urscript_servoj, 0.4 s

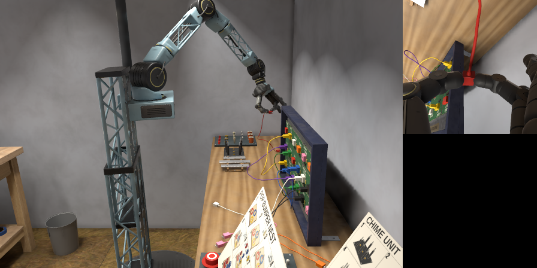R joints -44 47 -20 96 -16 39 22, 729 250 331, 21 -36 -91, 93 37 7, 14, tips 0 -21 157, 30 95 177, 0 16 160, -30 100 174. Torso joints 810. Base. Camera 187 -1568 753, 7 96 -28, 100 -9 -5
servoj([-0.7704, 0.8275, -0.3516, 1.6823, -0.2818, 0.6842, 0.3807])
rq_move(232)
set_thumb([0.000, -0.021, 0.157])
set_index([0.030, 0.095, 0.177])
set_middle([0.000, 0.016, 0.160])
set_ring([-0.030, 0.100, 0.174])
set_torso([0.810])
set_base([0.000, 0.000, 0.0000])

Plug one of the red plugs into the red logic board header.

servoj([-0.7699, 0.8294, -0.3516, 1.6809, -0.2818, 0.6847, 0.3807])
rq_move(255)
set_thumb([0.000, -0.012, 0.152])
set_middle([0.000, 0.001, 0.152])
set_ring([-0.030, 0.100, 0.175])
set_base([0.000, 0.000, -0.0001])
